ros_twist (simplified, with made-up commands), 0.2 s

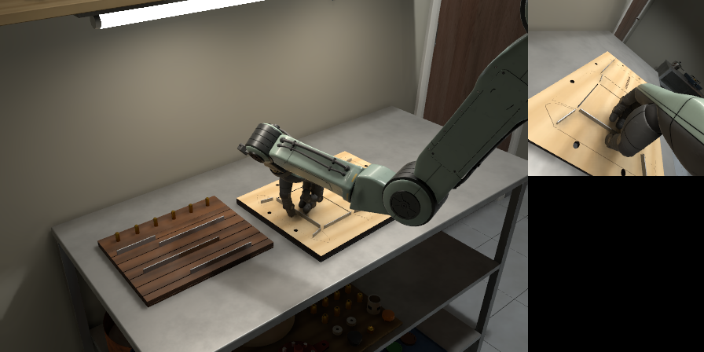R 595 51 38, 1 0 -100, 7 -100 0, 23, tips 20 34 148, 30 78 149, 8 73 150, -13 49 78. Camera -299 771 798, 71 -49 -50, -57 -82 -1

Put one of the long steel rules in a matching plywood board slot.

twist: {linear: {x: -0.002, y: 0.007, z: 0.077}, angular: {x: -0.03, y: 0.03, z: 0.04}}
gripper: {position: 0.013}
thumb: {thumb_x: 0.001, thumb_y: 0.033, thumb_z: -0.009}
index: {index_x: 0.002, index_y: -0.004, index_z: -0.002}
middle: {middle_x: 0.000, middle_y: -0.013, middle_z: -0.006}
ring: {ring_x: 0.000, ring_y: 0.000, ring_z: -0.016}
